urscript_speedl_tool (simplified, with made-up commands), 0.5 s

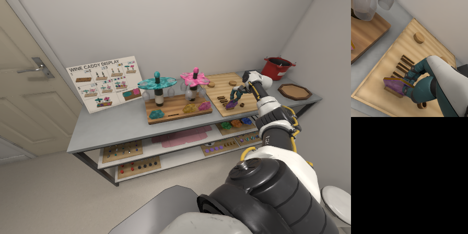R 419 533 655, 0 100 0, -27 0 96, 3, tips 15 36 124, 24 54 125, 7 54 125, -10 40 60, -21 40 54. Base. Head -35 45. Camera 622, 2 74 67, 100 -3 0

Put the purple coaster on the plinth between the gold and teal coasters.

speedl(in_tool([0.002, 0.006, -0.060, -0.01, 0.00, 0.01]), a=5)
rq_move(255)
set_thumb([0.000, 0.002, 0.000])
set_index([0.000, 0.000, 0.000])
set_middle([0.000, 0.000, 0.000])
set_ring([-0.002, 0.003, -0.004])
set_little([-0.001, 0.002, -0.006])
set_base([0.000, 0.000, 0.000])
set_head([0.00, 0.00])
